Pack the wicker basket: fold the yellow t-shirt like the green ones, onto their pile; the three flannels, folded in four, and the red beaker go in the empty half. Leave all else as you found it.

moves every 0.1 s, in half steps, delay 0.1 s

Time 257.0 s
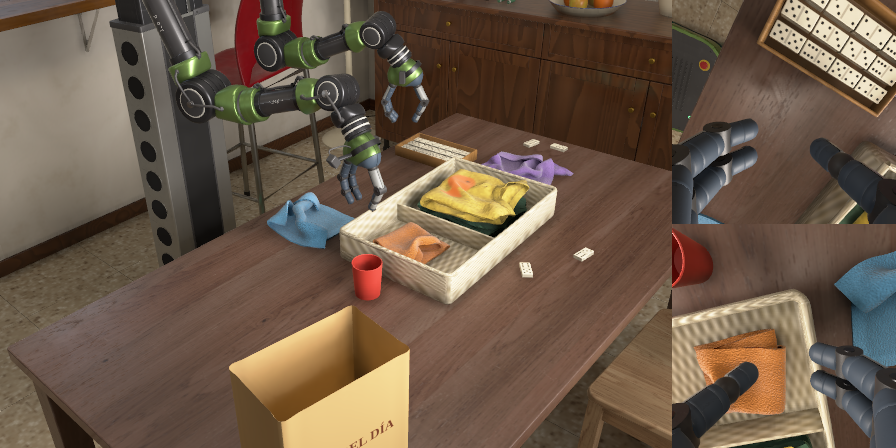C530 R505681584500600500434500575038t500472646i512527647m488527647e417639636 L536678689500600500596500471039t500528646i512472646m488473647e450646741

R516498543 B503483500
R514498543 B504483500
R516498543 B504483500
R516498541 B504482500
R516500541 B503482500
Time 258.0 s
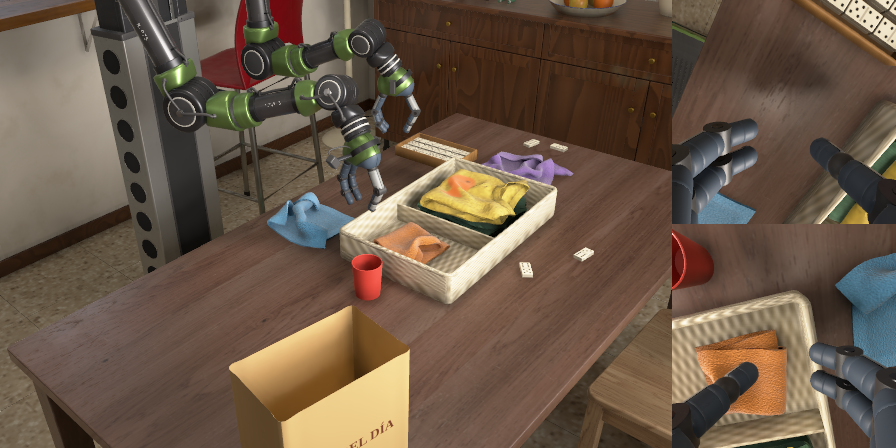C530 R505681584500600500434500575038t500472646i512527647m488527647e412639624 L529678673500600500596500471039t500528646i512472646m488473647e443646725

R511498533 B503486500
R511498531 B503487500
R511498529 B503488499
R511498529 B502489500
R509498527 B502490500
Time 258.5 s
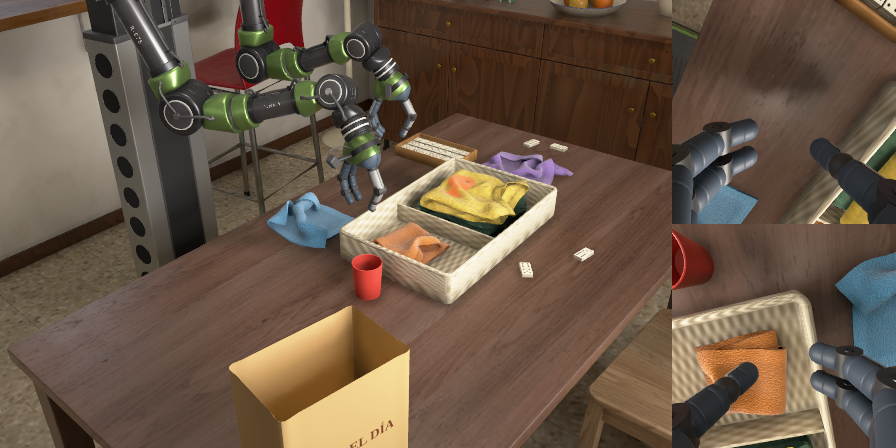C530 R505682584500600500434500575038t500472646i512527647m488527647e410639619 L526678666500600500596500471039t500528646i512472646m488473647e440646718

R508498523 B502490500
R506498522 B502491500
R506498518 B501493500
R503498516 B501494500
R503498514 B501495500
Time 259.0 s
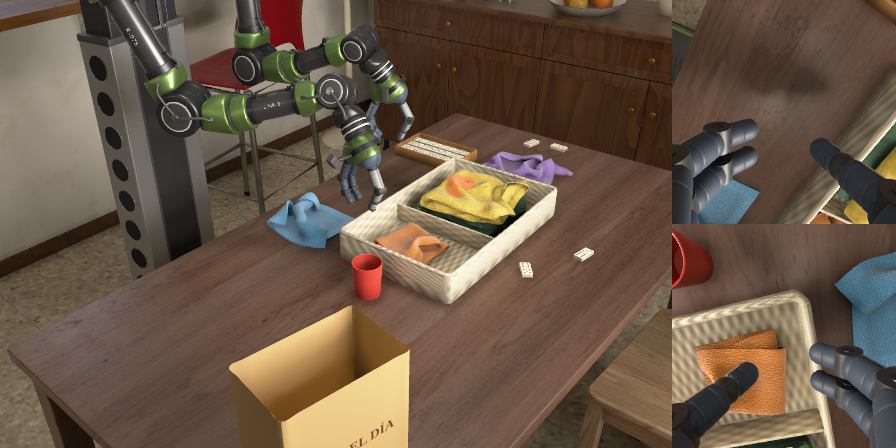C530 R505682584500600500434500575038t500472646i512527647m488527647e409638616 L524678661500600500596500471039t500528646i512472646m488473647e438646714

R503498512 B501496500
R503500508 B501497500
hold
hold
hold
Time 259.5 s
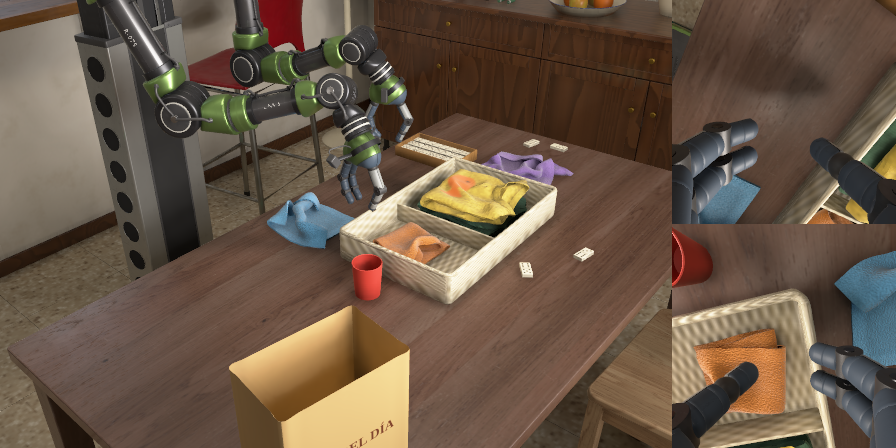C530 R505682584500600500434500575038t500472646i512527647m488527647e409638615 L523678659500600500596500471039t500528646i512472646m488473647e438646712

hold
R490498501502498500500t500501500i500498500 L491498493500502500500t500495500i500505500m500505500
R482498502502496500500t500509498i500492498m500494499 L484500481500504500500
R470500503504492500500t500504500i500496500m500497500 L473502466500510500500i500505500
R462500506506488499500t500507498i500493498m500494499 L464504455500512500500t500494498i500503499m500504499
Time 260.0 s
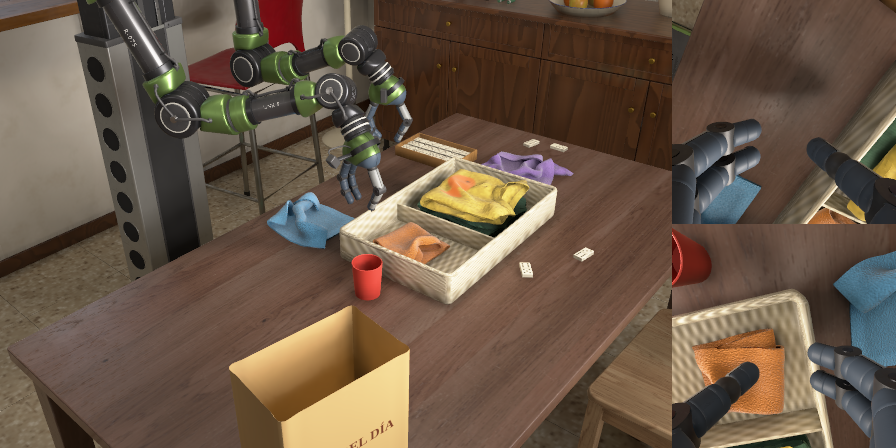C530 R504682585500600501434499575034t500474645i512525647m488526646e409638615 L522678659500600500595500470032t500525646i512476646m488476647e438646712

R452502506508484501500t500516494i500487496m500487496 L455508444500516500500t500499500i500501500m500501500
R446504507510482501500t500503500i500498500m500498500 L450512436500518500500
R445506509510480501500t500494503i500504502m500503502 L450518434500520500500
R447508509510480501500m500506502 L450520434500520500500t500501500
R449510513510480501500i500504501m500503501 L452524434498520500500
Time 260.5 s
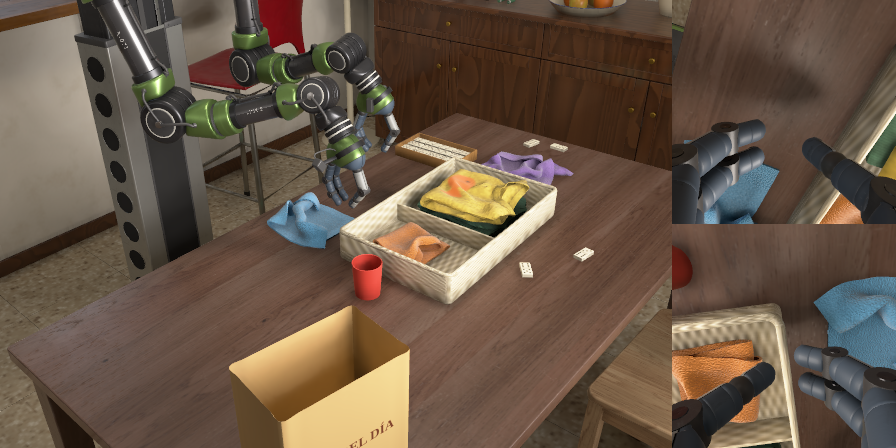C530 R495682586499600506426495567019t500482644i512518646m488519646e400642615 L514680648500600500592500460028t500523646i512478646m488478647e437646712

R451512513512480503500t500498500 L454528436498520500500
R455512516512480501500 L456530438498522500500
R457514516510480501500 L458532442500522500500
R459518518510482501500 L459534444500520500500
R464524519510482501500 L461538445500518500500
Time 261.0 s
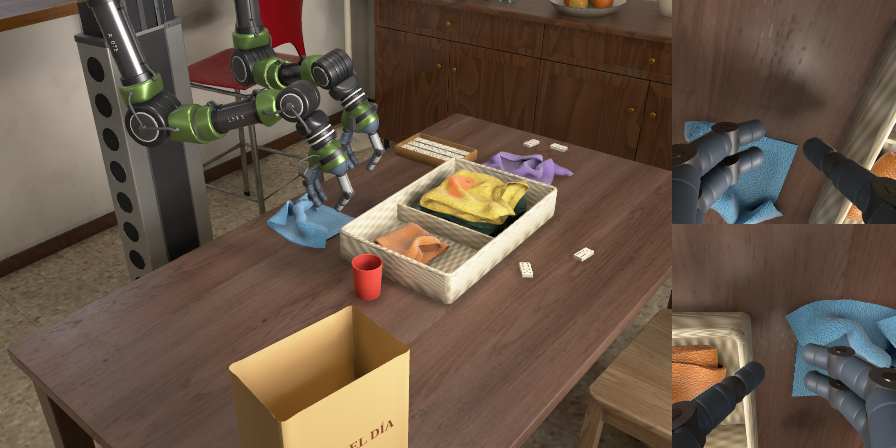C530 R486685589497599514417490555028t500477645i512522647m488522647e392644616 L505686635500600500585500447028t500523646i512478646m488478647e438646711

R466536521510482501500 L465546445500516502500
R470548521508484501500 L469552447500516502500
R472554519508486501500 L473554452500514502500
R475554516506488501500 L476552460500512502500
R481544514506490499500 L481542468500510502500
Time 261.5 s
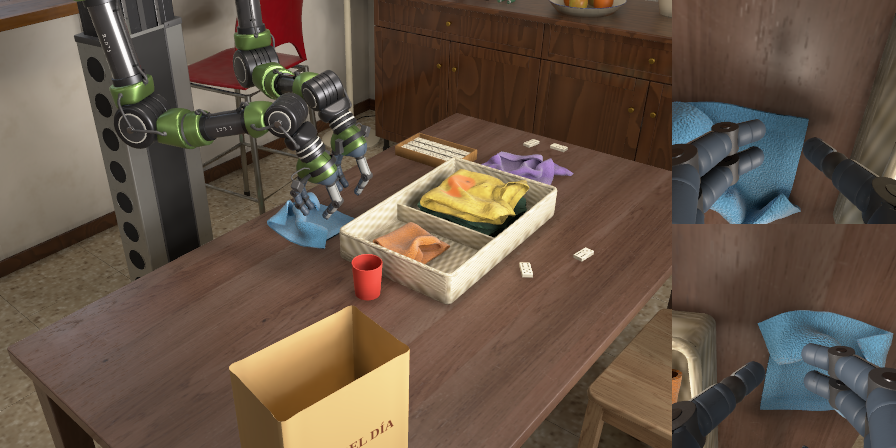C530 R479693593494598519411486544028t500477645i512522647m488522647e385645618 L498695624499600501578501437028t500523646i512478646m488478647e439646708

R487536513504492500500 L486532477
R493520509 L491520487498504500500
hold
hold
hold
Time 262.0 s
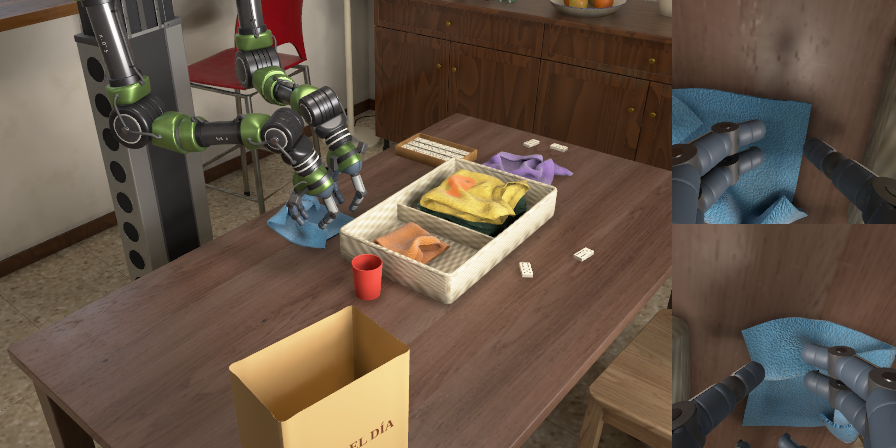C530 R477699595493597522409485539028t500477645i512522647m488522647e383645619 L495702619499600501575502433028t500523646i512478646m488478647e440645705

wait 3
R498498500
hold
hold
R498502500 L500502502
R500506498500502500500 L500504500
R500514498 L500510500
R500520498 L498516500
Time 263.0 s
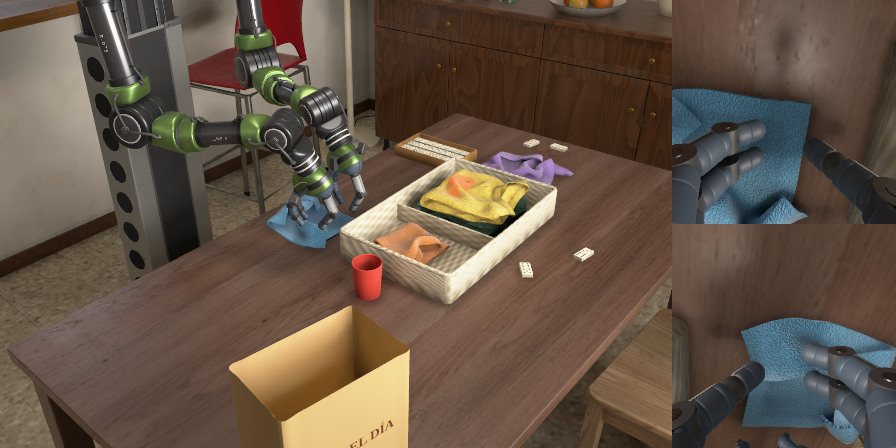C530 R477700595493597522409485539028t500477645i512522647m488522647e383645619 L495702619499600501575502433028t500523646i512478646m488478647e440645705

R498526500500504500500 L498522502
R498528500500506500500 L498524502
R498530500500506500500 L498526500
R498530502500506500500 L498528500
R500530502 L500526500
